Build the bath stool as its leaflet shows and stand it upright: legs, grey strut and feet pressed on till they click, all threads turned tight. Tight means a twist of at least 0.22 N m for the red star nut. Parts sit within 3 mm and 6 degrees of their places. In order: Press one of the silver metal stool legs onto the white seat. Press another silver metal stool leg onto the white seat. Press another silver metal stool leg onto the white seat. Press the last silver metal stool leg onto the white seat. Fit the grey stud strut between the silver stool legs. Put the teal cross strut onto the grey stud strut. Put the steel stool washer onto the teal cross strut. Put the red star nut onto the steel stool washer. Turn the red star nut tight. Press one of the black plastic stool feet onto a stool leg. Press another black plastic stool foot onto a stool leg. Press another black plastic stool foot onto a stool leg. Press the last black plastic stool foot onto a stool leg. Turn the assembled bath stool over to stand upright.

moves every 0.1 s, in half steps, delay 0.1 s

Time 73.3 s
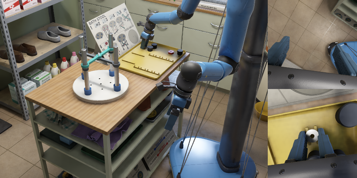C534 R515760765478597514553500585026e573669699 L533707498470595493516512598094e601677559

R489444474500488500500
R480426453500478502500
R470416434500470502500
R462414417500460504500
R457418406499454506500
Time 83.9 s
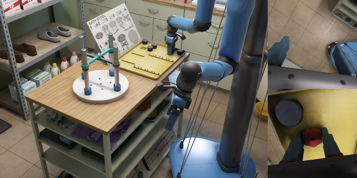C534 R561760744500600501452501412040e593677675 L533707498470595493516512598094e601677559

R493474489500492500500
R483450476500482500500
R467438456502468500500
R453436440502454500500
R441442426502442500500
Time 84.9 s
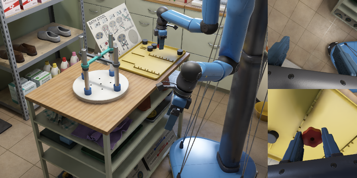C534 R539736718498600503524503403040e601677665 L533707498470595493516512598094e601677559

R423450424496430503500
R423450422496430503500
R423452422496430503500
R423454422496430503500
R423456422497430506500
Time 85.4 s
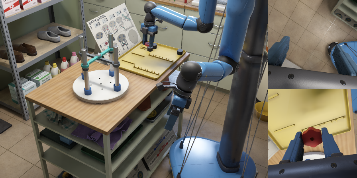C534 R518722697496600498579502438040e594677671 L533707498470595493516512598094e601677559

R423456422497430506500
R421458420498430504500
R419460420500430504500
R419464420499430506500
R419466422501430506500
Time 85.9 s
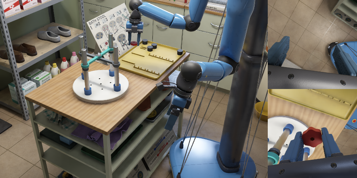C534 R496710676495600494600505500040e576675672 L533707498470595493516512598094e601677559

R416466425503430504500
R414468427504432502500
R412472429504432502500
R409474434506432503500
R411480441508436501500
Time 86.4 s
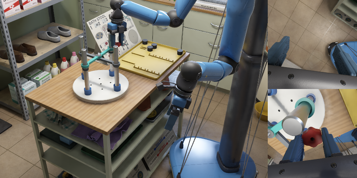C534 R473702655497600494578506562040e551665666 L533707498470595493516512598094e601677559

R414486449508442501500
R428500461506452501500
R447512473504464499500
R471510486504480500500
hold
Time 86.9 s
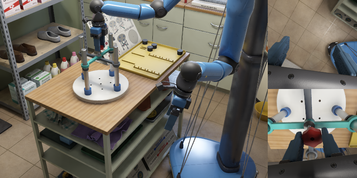C534 R452700642501600499538500593040e530648658 L533707498470595493516512598094e601677559

R502502502
hold
hold
hold
R500504502
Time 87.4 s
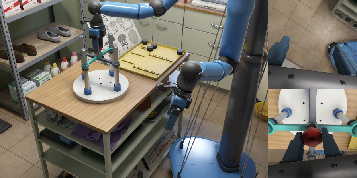C534 R451701642500600500535500594040e530648657 L533707498470595493516512598094e601677559

R500508502
R500510502
R500510500498500500500
R500512500
R500514500
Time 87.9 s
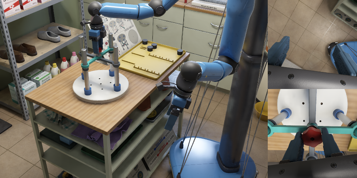C534 R451703642500600500535500594040e530648657 L533707498470595493516512598094e601677559

R502516502
R500514502
R500510502
R500506502500506500500
R500506502500534500500
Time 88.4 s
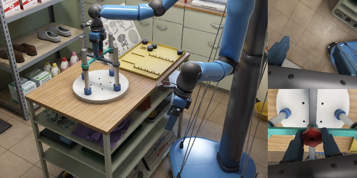C534 R451706642500600499535500594040e530648658 L533707498470595493516512598094e601677559

R500506502500566500500
R500506502500590500500
R500506502500604498500
R500506502500612498500
R500506502500614498500
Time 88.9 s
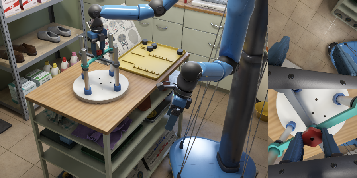C534 R451706642500600499585500553040e529648658 L534707498470595493516512598094e601677559

R500506502500612498500
R500506502500612498500
R500506502500612498500
R500506502498614498500
R500506502498614498500
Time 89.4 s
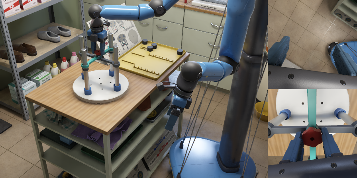C534 R451707642499600500588501452040e530648657 L534707498470595493516512598094e601677559

R500506502498612498500
R500506502498612498500
R500506502498612498500
R500506502498612498500
R500506502498614500500
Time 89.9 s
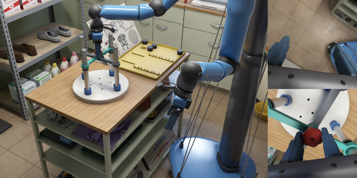C534 R451707642500600501500501400040e529648657 L534707498470595493516512598094e601677559

R500506502496614500500
R500506502496612500500
R500506502498612500500
R500504502498614500500
R500504502498614500500
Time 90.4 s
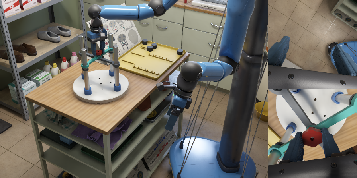C534 R451707642500600501413501452040e529647657 L534707498470595493516512598094e601677559

R500504502498612500500
R500504502498612500500
R500504502498612500500
R500504502500598500500
R500504502500580500500
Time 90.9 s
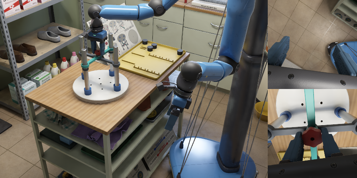C534 R451707642501600500415500553040e529647657 L534707498470595493516512598094e601677559

R500504502500548500500
hold
hold
hold
R500500500
hold
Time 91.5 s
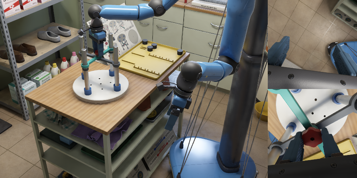C534 R451707642500600500441500580040e529647657 L534707498470595493516512598094e601677559

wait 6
R500500500500500500512
hold
hold
hold
hold
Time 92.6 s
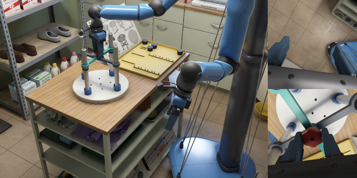C534 R451707642500600500441500580048e529647657 L533707498470595493516512598094e601677559

hold
R500498500500494500500
R500500500500466500500
R500504502500434502500
R500502502500408502500
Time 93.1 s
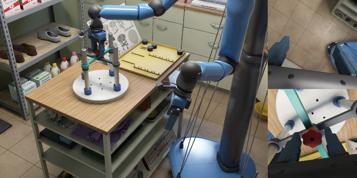C534 R451707642500600500427500568052e529647657 L533707498470595493516512598094e601677559

R500500500500396500500
R500500500500392500500
R502500500500390500500
R502498500500390500500
R500498500500390500500
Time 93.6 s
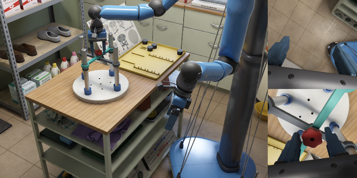C534 R451707642500600500403500475052e530648657 L533707498470595493516512598094e601677559

R500498500500390500500
R500498500500388500500
R500500500500390502500
R500500500500390502500
R502500500500390500500
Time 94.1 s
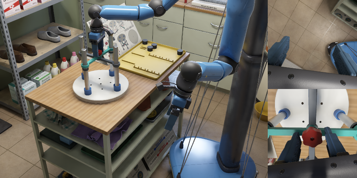C534 R451707642500600500474500403052e530648657 L533707498470595493516512598094e601677559

R500498500500390500500
R500498500500390500500
R500498500500390500500
R502500500500390500500
R502500500500390502500
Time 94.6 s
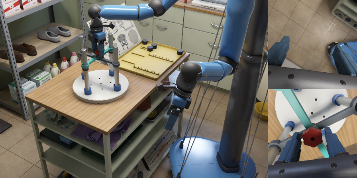C534 R451707642500600499572499430052e529647658 L533707498470595493516512598094e601677559

R500498500500390502500
R500498502502390502500
R500498502502390500500
R502500500500390500500
R500498498500390500500
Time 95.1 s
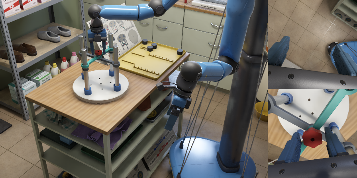C534 R451707642500600500596500528052e529648657 L533707498470595493516512598094e601677559

R500500500500394500500
R500498500500406502500
R500498500500424502460
R502500500500458500460
R500500500500488500460
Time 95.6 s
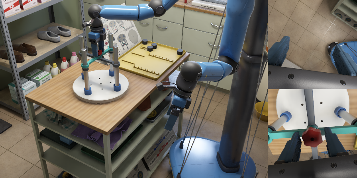C534 R451707642500600500542500591052e530648657 L533707498470595493516512598094e601677559

R500500500
R500500500500500500460
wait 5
R502500500
hold
hold
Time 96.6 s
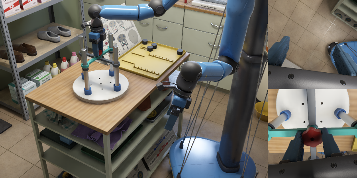C534 R451707642500600500540500592040e530648657 L533707498470595493516512598094e601677559

R502500502500534500500
R502500502500568500500
R502500500500590500500
R502500500500604498500
R502500500498610498500
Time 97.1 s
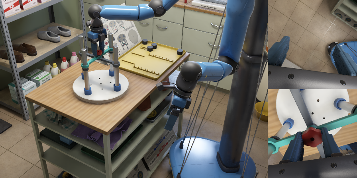C534 R451707642500600500575500566040e530648657 L533707498470595493516512598094e601677559

R502500500500610500500
R502500500500610498500
R502500500498610498500
R502500500498610500500
R500500500498610498500
